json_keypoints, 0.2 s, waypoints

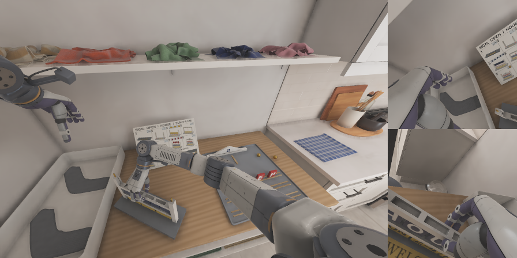R 508 66 155, -2 1 -100, -72 70 2, 18, tips 14 29 124, 24 62 126, 6 63 125, -10 43 56, -22 42 51. L 592 200 510, 0 0 -100, -100 0 0, 96, tips 15 12 123, 21 -106 124, 4 -106 125, -13 -107 122, -28 -104 102. Base. Head -22 35. Camera 132 -32 744, 76 -30 -57, -37 -93 0
{"right": {"points": [510.2, 65.4, 274.6, 521.5, 52.7, 154.3, 494.1, 79.4, 155.0], "thumb": [14.4, 29.1, 124.2], "index": [23.8, 61.9, 125.8], "middle": [5.8, 62.8, 125.0], "ring": [-10.0, 42.9, 55.6], "little": [-21.8, 41.6, 50.9]}, "left": {"points": [591.7, 200.3, 630.2, 533.7, 200.1, 510.2, 649.7, 200.2, 510.1], "thumb": [15.1, 12.0, 123.1], "index": [21.1, -105.7, 124.2], "middle": [4.0, -106.2, 125.3], "ring": [-12.5, -106.9, 121.5], "little": [-28.1, -104.4, 102.2]}, "base": [0.0, 0.0, 0.000], "head": [-0.377, 0.612]}

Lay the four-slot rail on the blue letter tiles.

{"right": {"points": [510.3, 65.5, 275.5, 523.1, 51.3, 155.2, 492.7, 80.9, 155.9], "thumb": [14.4, 26.0, 124.3], "index": [23.8, 65.0, 125.9], "middle": [5.8, 66.2, 125.1], "ring": [-10.1, 43.2, 55.2], "little": [-21.1, 40.7, 51.8]}, "left": {"points": [591.8, 200.3, 630.1, 533.8, 200.1, 510.2, 649.8, 200.2, 510.1]}, "base": [0.0, 0.1, 0.000]}
